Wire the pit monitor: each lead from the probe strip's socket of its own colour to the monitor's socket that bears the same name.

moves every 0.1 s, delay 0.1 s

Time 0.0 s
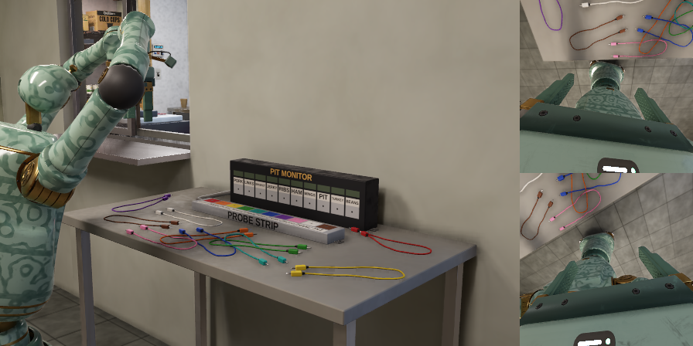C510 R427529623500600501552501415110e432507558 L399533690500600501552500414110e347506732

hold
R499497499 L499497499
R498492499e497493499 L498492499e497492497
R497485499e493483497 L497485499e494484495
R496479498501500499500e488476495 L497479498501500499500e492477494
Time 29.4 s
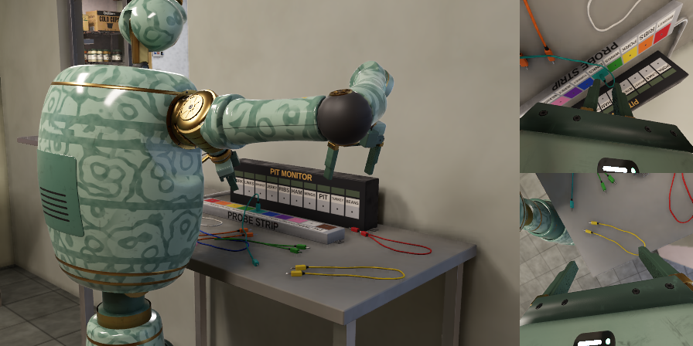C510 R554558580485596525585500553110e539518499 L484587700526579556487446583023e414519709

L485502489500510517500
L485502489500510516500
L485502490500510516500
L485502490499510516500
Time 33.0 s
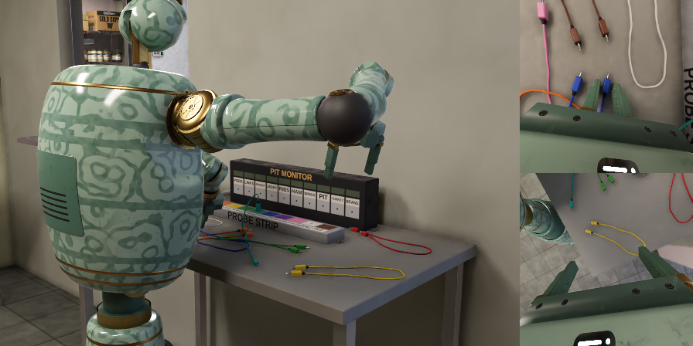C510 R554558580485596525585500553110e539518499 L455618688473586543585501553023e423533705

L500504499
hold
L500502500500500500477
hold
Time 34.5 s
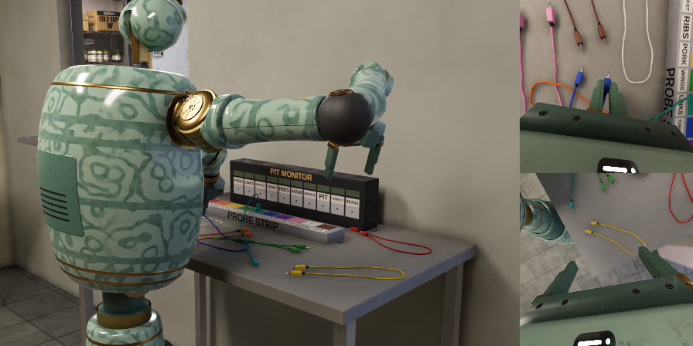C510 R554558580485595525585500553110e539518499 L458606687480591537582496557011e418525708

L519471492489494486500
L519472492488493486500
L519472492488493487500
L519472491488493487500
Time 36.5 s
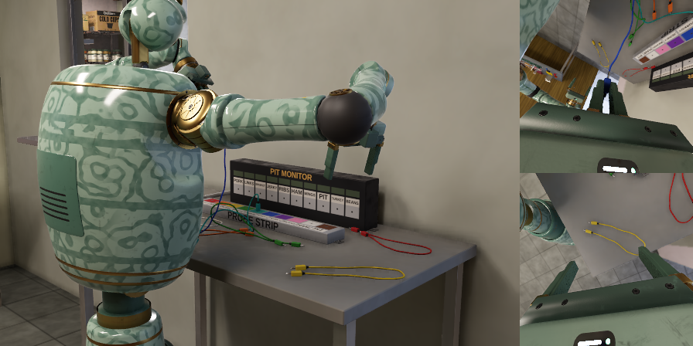C510 R554558580485596525585500553110e539518499 L471523656555573458545517588011e380507709

L485451479488497494500
L485456481489497495500
L487461483490498496500
L491471488493499497500e493492496
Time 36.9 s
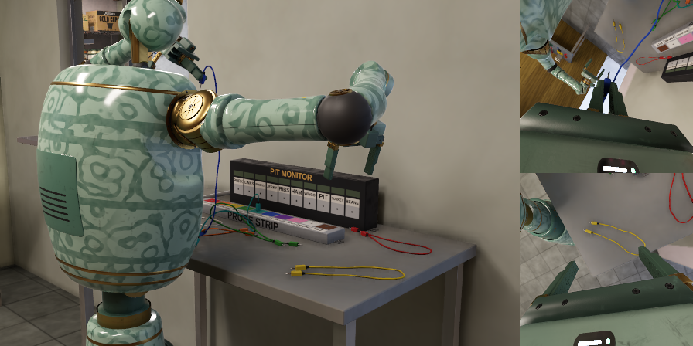C510 R554558580485596525585500553110e539518499 L464503647562560450542528586011e374503706

L494481492495500497500
L497490496
L499497499
hold
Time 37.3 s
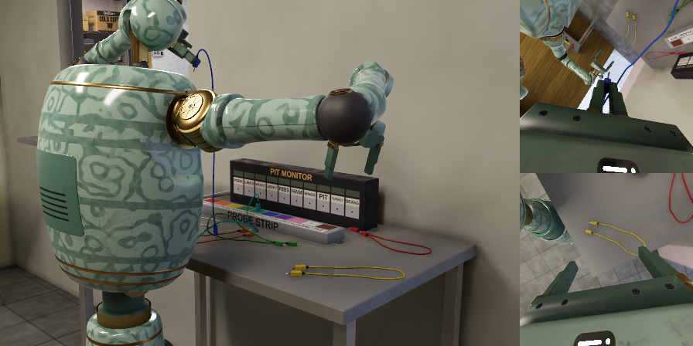C510 R554558580485596525585500553110e539518499 L461494643565554446542533584011e372501705

hold
hold
hold
hold
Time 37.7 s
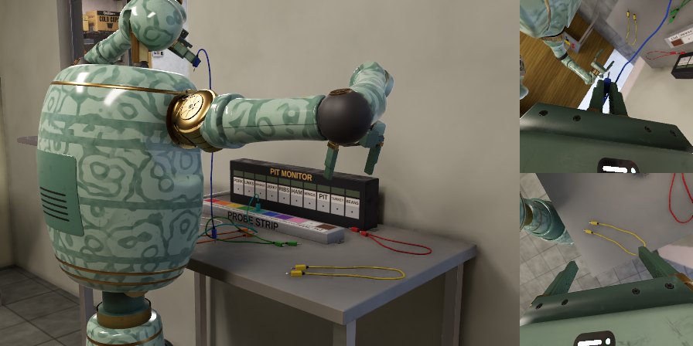C510 R554558580485596525585500553110e539518499 L462494643565554446543533584011e372501705

hold
hold
hold
hold
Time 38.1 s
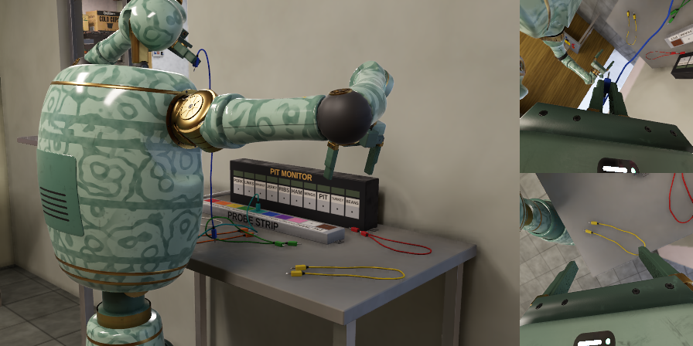C510 R554558580485596525585500553110e539518499 L462494643565554446542533584011e372501705

hold
hold
L501494501501498500500
L503488503503497499500
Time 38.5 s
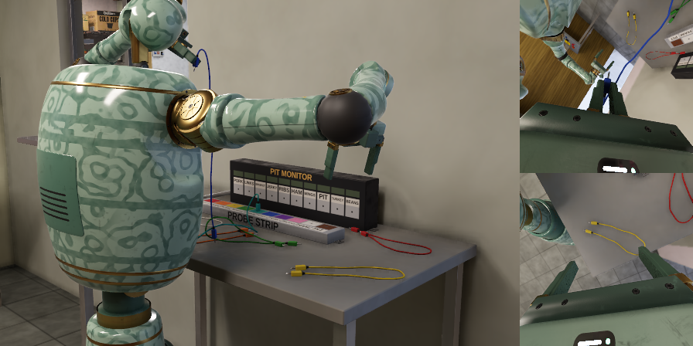C510 R554558580485596525585500553110e539518499 L462494643565554446542533584011e372500705

L505480506505496498500
L507472508507494497500
L508466510509492496500
L509464511509491496500e508474490
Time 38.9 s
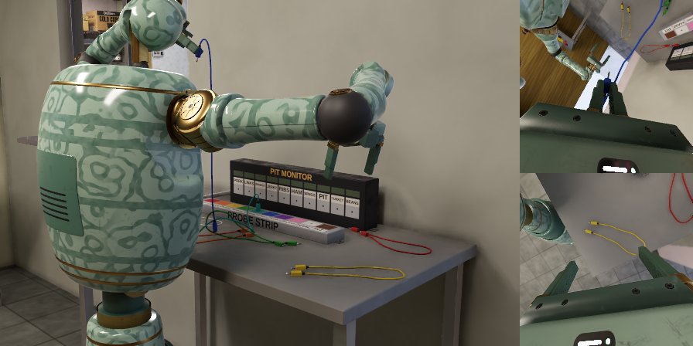C510 R554558580485596525585500553110e539518499 L464484646570556456537524590011e376493703

L510462512509491496500e508473488
L509462512510491495500e509474487
L509465511509492495500e508478488
L508468510507493495500
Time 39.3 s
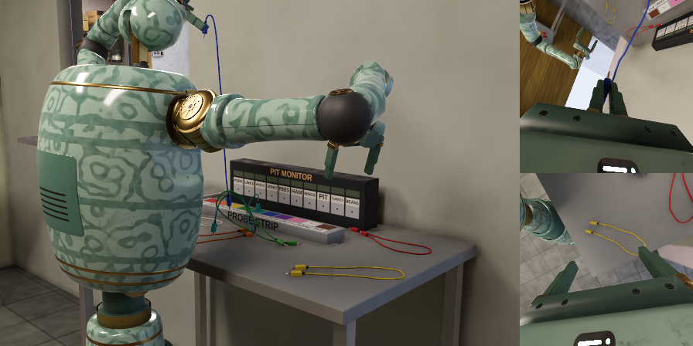C510 R554558580485596525585500553110e539518499 L468468651578556474526509596011e380482698

L505476507506494496500
L503484504504496497500
L501492502
L500497501
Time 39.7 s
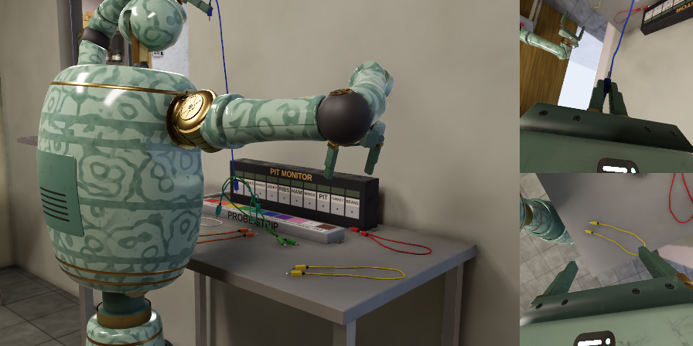C510 R554558580485596525585500553110e539518499 L471460654582554483519501598011e381478696

L500499500
hold
hold
hold
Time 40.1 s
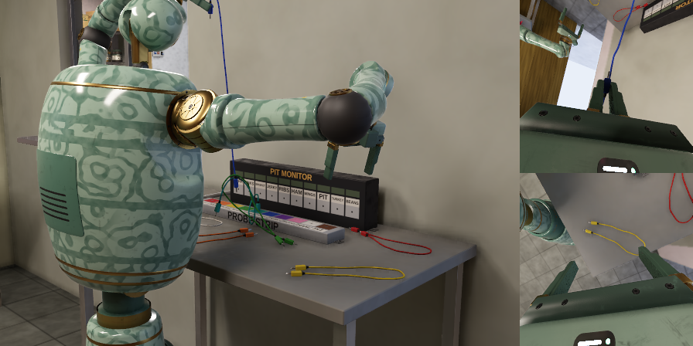C510 R554558580485596525585500553110e539518499 L471459654583554484519501598011e382477695

hold
hold
hold
hold
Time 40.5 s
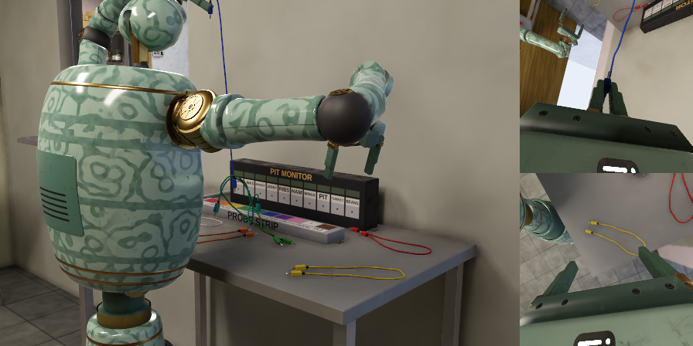C510 R554558580485596525585500553110e539518499 L471459654583554483519501598011e382478695

hold
hold
hold
hold
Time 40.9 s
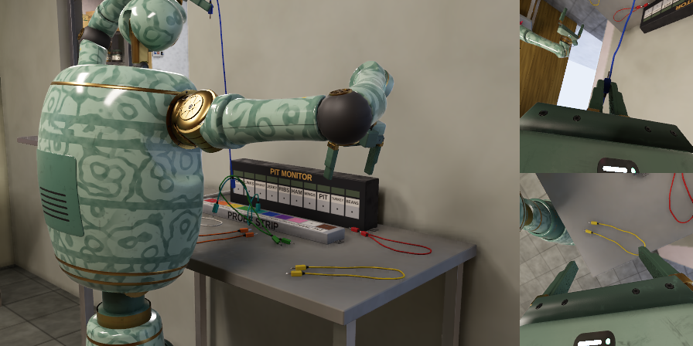C510 R554558580485596525585500553110e539518499 L471459654583554483519501598011e382478695

hold
hold
L501506497499500501500
L502514494497501501500
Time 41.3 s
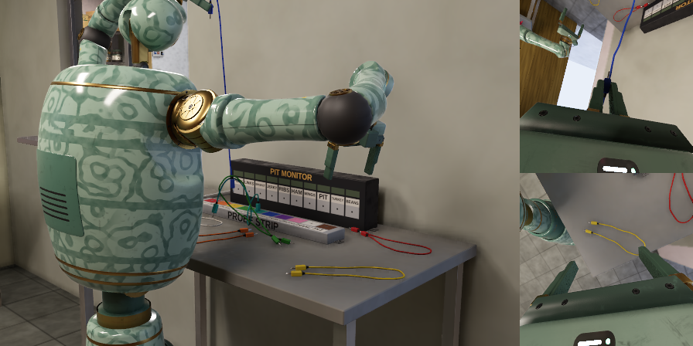C510 R554558580485596525585500553110e539518499 L471460654582554483519502598011e382478696

L505524489493502502500
L507532485491503503500e500513509
L508539482489504504500e501515510
L508543480488504504500e503516510
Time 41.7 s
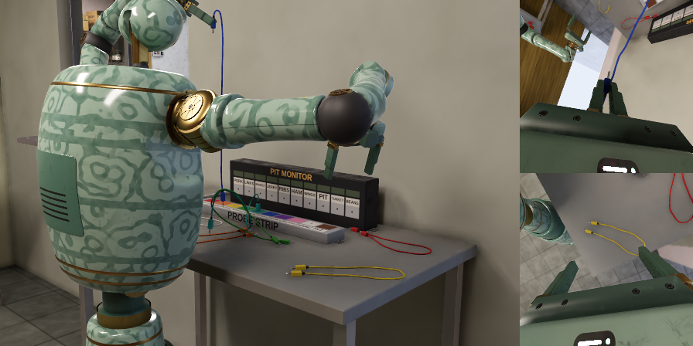C510 R554558580485596525585500553110e539518499 L473471649580555475522512597011e382481698

L510543479489504504500e506515510
L511541479490504504500
L512537479492503504500
L513533480494503504500
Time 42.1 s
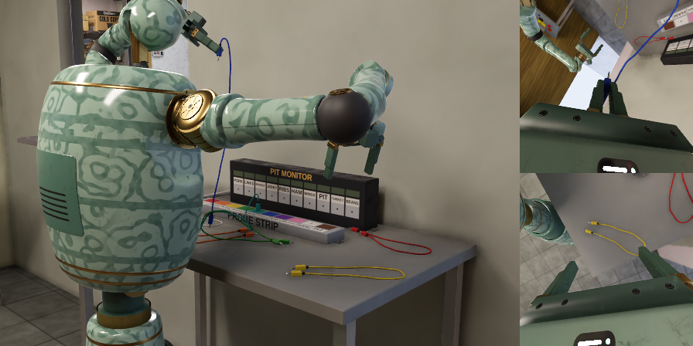C510 R554558580485596525585500553110e539518499 L478489640575555462526529592011e385488702

L513530481496503503500
L514529481497502503500e520500500
L515528480497501503500e521497498
L515527479498502503500
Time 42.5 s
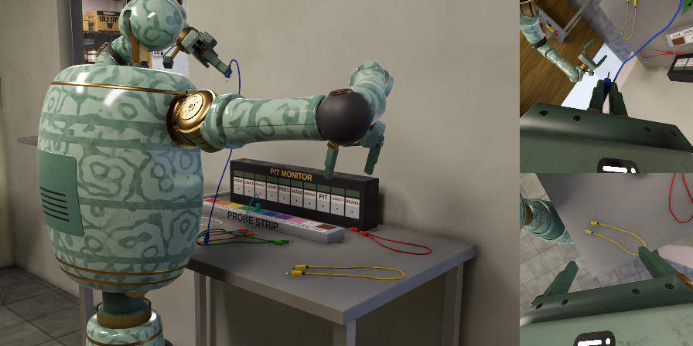C510 R554558580485596525585500553110e539518499 L484502632570556456527536589011e393490704

L515527480498502503500
L516526480498502503500
L516517478498502502500
L515503478498501502500
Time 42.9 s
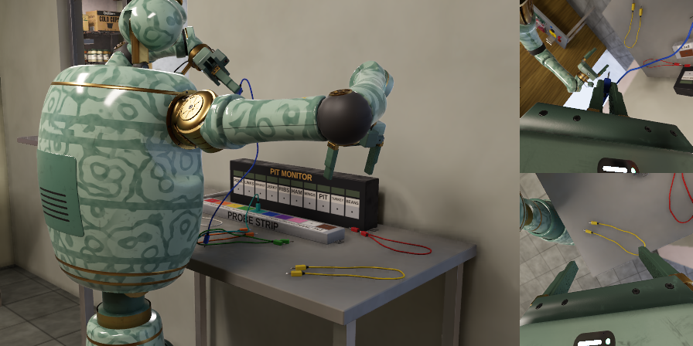C510 R554558580485596525585500553110e539518499 L491514623566558453528540587011e404490703

L511482482e516483487
L506465487e508480486
L504457489e505480486
L504456490e506482486
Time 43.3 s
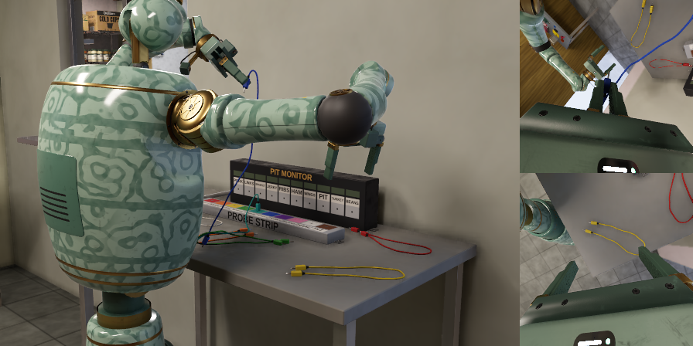C510 R554558580485596525585500553110e539518499 L495505616565559452527541587011e412484698

L504458490e506483486
L504462490e505485487
L503471492e504488488
L501480495e502492492
